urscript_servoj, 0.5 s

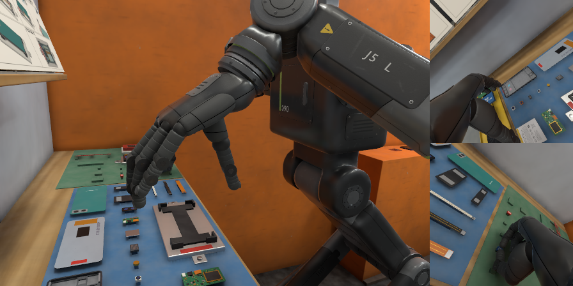R joints 60 68 -81 132 26 -68 77, 406 -245 6, 5 0 -100, 100 -2 5, 0, tips 18 36 106, 19 55 108, 7 44 64, -10 41 57, -21 41 51. L joints 46 64 -19 126 61 -95 40, 431 318 187, 0 0 -100, -100 0 0, 96, tips 15 12 123, 21 -106 124, 4 -106 125, -13 -107 122, -28 -104 102. Torso joints 266. Base. Camera 503 635 316, -30 -93 -23, -95 30 3
servoj([1.0489, 1.1883, -1.4186, 2.3042, 0.4620, -1.1944, 1.3372]) # right
rq_move(255) # right
set_thumb([0.018, 0.036, 0.106]) # right
set_index([0.019, 0.055, 0.108]) # right
set_middle([0.007, 0.044, 0.064]) # right
set_ring([-0.010, 0.041, 0.057]) # right
set_little([-0.021, 0.041, 0.051]) # right
servoj([0.8004, 1.1115, -0.3374, 2.1905, 1.0706, -1.6608, 0.6990]) # left
rq_move(0) # left
set_thumb([0.015, 0.012, 0.123]) # left
set_index([0.021, -0.106, 0.124]) # left
set_middle([0.004, -0.106, 0.125]) # left
set_ring([-0.013, -0.107, 0.122]) # left
set_little([-0.028, -0.104, 0.102]) # left
set_torso([0.266])
set_base([0.000, 0.000, 0.0000])

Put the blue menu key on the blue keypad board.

servoj([1.0713, 1.2022, -1.4013, 2.3212, 0.5021, -1.2089, 1.3192]) # right
set_thumb([0.019, 0.040, 0.104]) # right
set_index([0.019, 0.050, 0.105]) # right
set_middle([0.007, 0.045, 0.062]) # right
set_ring([-0.011, 0.043, 0.055]) # right
set_little([-0.021, 0.042, 0.051]) # right
set_base([0.000, 0.000, 0.0001])
